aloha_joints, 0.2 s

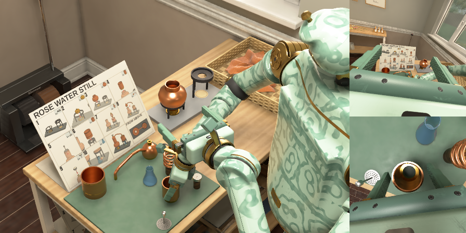R joints 15 44 -46 112 49 -97 101, 380 -272 65, 32 -13 -94, -38 -93 1, 82. L joints 55 27 -40 130 -131 56 -3, 396 -42 544, 31 -95 -7, -95 -31 2, 110. Torso joints 446. Base. Camera 627 830 1319, -18 -74 -65, -97 23 0
[0.957, 0.466, -0.696, 2.265, -2.294, 0.977, -0.055, 1.00, 0.261, 0.769, -0.799, 1.959, 0.853, -1.690, 1.769, 0.75, 0.446, 0.000, 0.000, 0.000]

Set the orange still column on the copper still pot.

[0.957, 0.466, -0.696, 2.265, -2.294, 0.977, -0.055, 1.00, 0.261, 0.770, -0.798, 1.957, 0.853, -1.687, 1.766, 0.39, 0.446, 0.000, 0.000, 0.000]
